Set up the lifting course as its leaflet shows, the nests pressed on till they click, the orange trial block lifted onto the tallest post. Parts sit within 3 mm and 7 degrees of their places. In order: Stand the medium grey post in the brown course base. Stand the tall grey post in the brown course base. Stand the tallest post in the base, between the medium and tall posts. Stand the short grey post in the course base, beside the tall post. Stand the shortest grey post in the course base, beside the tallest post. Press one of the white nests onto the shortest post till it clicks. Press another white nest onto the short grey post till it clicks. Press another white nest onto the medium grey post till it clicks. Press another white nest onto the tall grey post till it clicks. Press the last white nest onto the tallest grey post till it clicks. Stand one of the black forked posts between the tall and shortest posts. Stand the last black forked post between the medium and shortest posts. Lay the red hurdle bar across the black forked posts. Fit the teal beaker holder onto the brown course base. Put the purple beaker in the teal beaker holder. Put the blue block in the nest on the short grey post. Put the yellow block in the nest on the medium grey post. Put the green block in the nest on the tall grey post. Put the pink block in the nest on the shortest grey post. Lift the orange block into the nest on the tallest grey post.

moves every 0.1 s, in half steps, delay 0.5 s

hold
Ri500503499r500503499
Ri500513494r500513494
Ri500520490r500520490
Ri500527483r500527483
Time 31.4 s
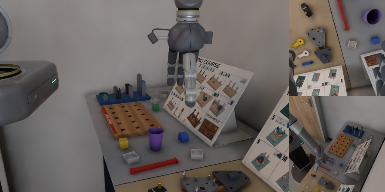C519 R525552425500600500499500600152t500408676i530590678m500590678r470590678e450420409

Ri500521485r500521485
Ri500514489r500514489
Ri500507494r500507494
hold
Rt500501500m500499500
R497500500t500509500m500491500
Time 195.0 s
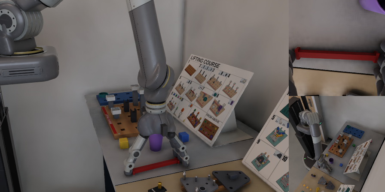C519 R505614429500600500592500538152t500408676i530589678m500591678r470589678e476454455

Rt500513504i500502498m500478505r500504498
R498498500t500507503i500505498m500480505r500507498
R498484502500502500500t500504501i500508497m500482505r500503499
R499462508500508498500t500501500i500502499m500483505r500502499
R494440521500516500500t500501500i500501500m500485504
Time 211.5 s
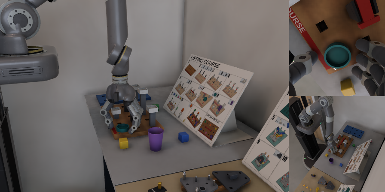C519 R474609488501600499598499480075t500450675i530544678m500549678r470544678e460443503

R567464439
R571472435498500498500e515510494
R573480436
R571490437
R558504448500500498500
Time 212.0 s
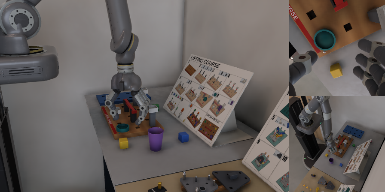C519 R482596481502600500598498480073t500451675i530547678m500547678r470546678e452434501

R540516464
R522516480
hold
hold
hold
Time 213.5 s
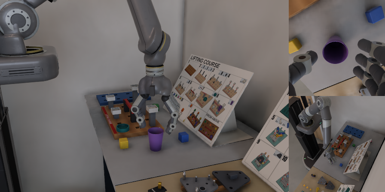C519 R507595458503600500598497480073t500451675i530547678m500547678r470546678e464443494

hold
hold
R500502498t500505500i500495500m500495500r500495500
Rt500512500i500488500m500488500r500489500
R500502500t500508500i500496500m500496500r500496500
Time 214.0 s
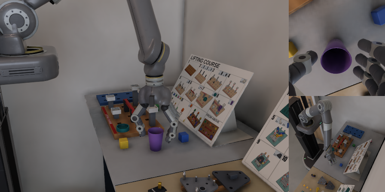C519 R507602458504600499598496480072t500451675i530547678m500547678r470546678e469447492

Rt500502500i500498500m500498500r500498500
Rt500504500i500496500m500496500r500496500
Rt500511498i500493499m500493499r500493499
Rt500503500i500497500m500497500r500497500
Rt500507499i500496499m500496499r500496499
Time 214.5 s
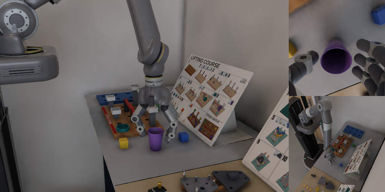C519 R507602458504600499598496480064t500455676i530542678m500542678r470542678e469447492

Rt500509499i500496500m500493499r500495500
Rt500508499m500494499r500496500
R500498500t500505499i500497500r500497500
R498486502t500502500i500499500r500499500
R491474509t500501500m500494499r500501500
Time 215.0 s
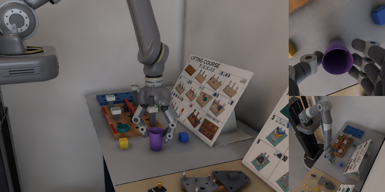C519 R507603458504600499598496480049t500464675i530535677m500536678r470535678e469447492

R473466525t500501500i500501500m500495499
R455462539t500501500m500495500e450462531
R442464552t500501500i500502501m500496500
R435468561t500500499r500501501
R431474565t500500499
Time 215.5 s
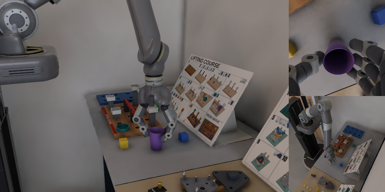C519 R507601458504600499598496480048t500466675i530531677m500537678r470531677e468446492

R429480565r500501500
R431490565t500501501
R435498561
R451508545t500501500
R469516529
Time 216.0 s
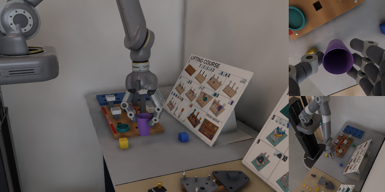C519 R494592470505600499598495480049t500464676i530533678m500536679r470532678e454435499

R487512513
R496504504
Rm500498499
R500500500
hold
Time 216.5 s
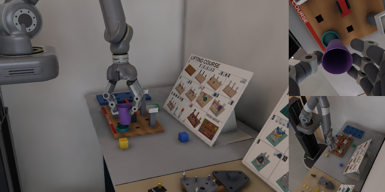C519 R476590486505600499598495480049t500463676i530533678m500535679r470533678e441429504

Rm500498500
R500504500
R500512502
R502516502e518510500
R500516502e518510498
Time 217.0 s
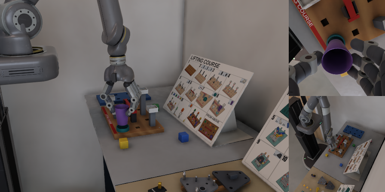C519 R474591488504600499598496480049t500463676i530533678m500535678r470533678e442429504

R500516500e519508490
R500514500e520508486
R500510500e515506490
R500504500e509502495
Re502500498
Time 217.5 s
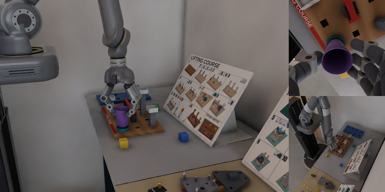C519 R475593488504600499598496480049t500463676i530533678m500535678r470533678e444431504

R500500500
hold
hold
Rt500501500m500499500
R500502500t500499500m500499500
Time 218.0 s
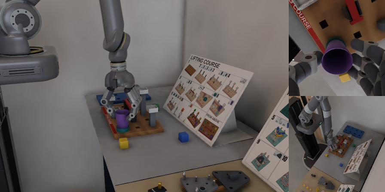C519 R474597488504600499598496480049t500463676i530533678m500535678r470533678e448432502

Rt500498500i500502500m500502500r500502500
R500500500t500497500i500503500m500503500r500503500
R500498500t500496500i500505500m500505500r500505500
Rt500491500i500510500m500508500r500510500
Ri500510500m500508500r500510500
hold
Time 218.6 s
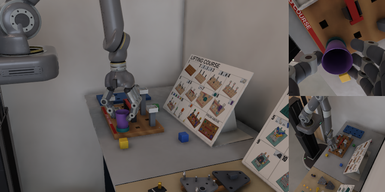C519 R474597488504600499598496480050t500463676i530533678m500535678r470533678e449432501

Rr500504500
Rt500498500
R500496500t500504500i500495500m500495500r500496500
R500482500t500512500i500488500m500488500r500488500
R500466498t500512500i500488500m500488500r500488500
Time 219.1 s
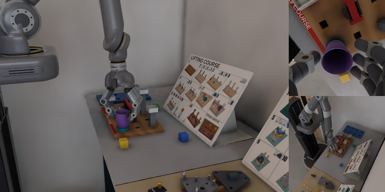C519 R474597488504600499598496480065t500455676i530542678m500543679r470542678e449432502

R504466484500494500500t500504499i500498499m500498499r500498500
R507474469500488500500t500513497i500494498m500493498r500494499
R511486451500482500500t500521494i500490498m500488497r500490498
R510496443500476500500t500526492i500486497m500484496r500486497
R507508438500472500500t500520494i500491498m500482496r500492498e529502453
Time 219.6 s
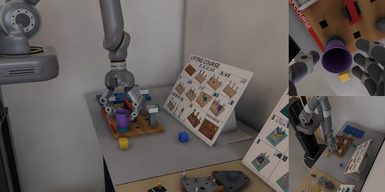C519 R475595488504600499598496480061t500456676i530541678m500541679r470541678e446431503

R507514434500468498500t500516496i500493499m500480497r500495499e535510456
R505524438498468498500t500511498i500496500m500483498r500499501e543516454
R502532446498470498500t500508499i500498500m500485498r500501501e548522447
R503538458500476500500t500505499i500501500m500487498r500504501e550526447
R501544472500482500500t500502500i500503501m500489499r500504501e549532455
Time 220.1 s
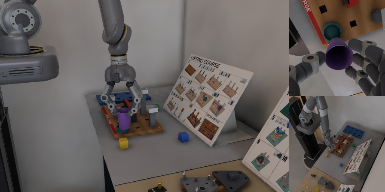C519 R476589479505600500600495494048t500469674i530527676m500540678r470527676e444427496

R500534486500488500500t500499501i500504501m500491499r500504501e535526472
R496516496t500498501m500493499r500503501
R500502500i500503500r500503500
Rt500499500m500497499
Rt500499500r500502500
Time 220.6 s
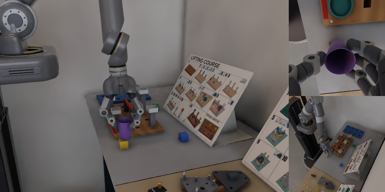C519 R478596464505600501598494521046t500470674i530526677m500539679r470526677e456432482

R504490500m500498500
R510472501t500499500i500501500e476482519
R518458504500498500500e463478544
R525448507t500501500e456478558
R531442507500498502500t500503499i500499500m500497499r500499500
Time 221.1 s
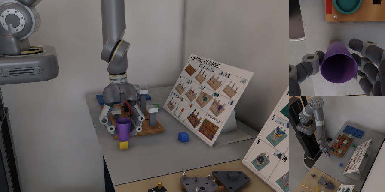C519 R477601462505600502596494526044t500467676i530530677m500534678r470531678e460435478

R538434506500496502500
R546424507498496502500
R549420507498496502500t500502500
R551424510
R546440507500498502500m500497500
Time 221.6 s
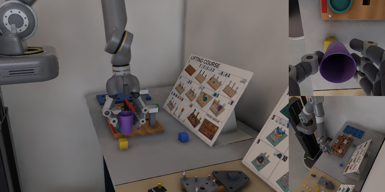C519 R481592463506600502596494527045t500465676i530532677m500533678r470532678e453431486

R538460506t500501500m500498500
R524480505500498500500i500501500r500501500
R510494503
hold
R500500500m500498500
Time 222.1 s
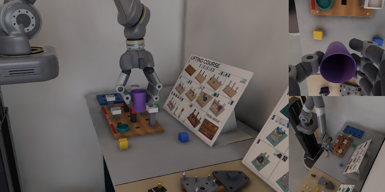C519 R493572465504600501595495530044t500466676i530531677m500533678r470531678e439424495

Ri500500501
R492512497
R480528496502502500500t500501500
R467548492504502500500t500500501
R457564489508502501500t500500501
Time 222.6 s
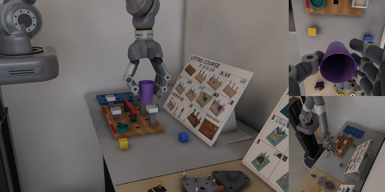C519 R499566466504600502595496531044t500466676i530531677m500533678r470532678e437424496

R449574486510504501500t500501500
R447576484510506501500t500501499
R451576487508506501500
R453574489508504501500e561534438
R463562490508502499500e552532443
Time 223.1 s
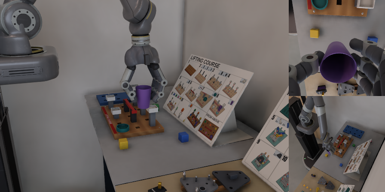C519 R495572465504600503595496531045t500465676i530531678m500533678r470532678e441425494

R475546493504502498500m500499500e539528454
R488526497502502500500e521516472
R496510500e507506489
Re500502498
hold
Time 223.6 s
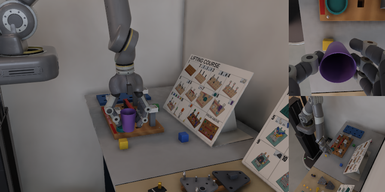C519 R481593462502599511596495526045t500465676i530531678m500533678r470532678e456432481

hold
R508480501
R516460504498498500500
R527440509494496499500
R539426510492496499500
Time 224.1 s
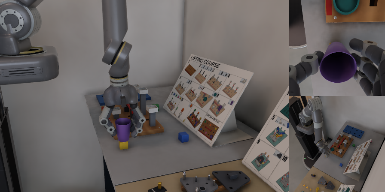C519 R478600461502599513597494525045t500465676i530531678m500533679r470532678e462436474

R547420511490496499500
R549420511490496499500e437472562
R551422514490496499500
R549428513492496501500
R541446510494496501500
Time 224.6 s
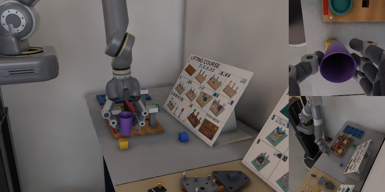C519 R481592461503599511596494526045t500465676i530531678m500533679r470532678e455431480

R534466506496498500500
R520484504
hold
hold
hold
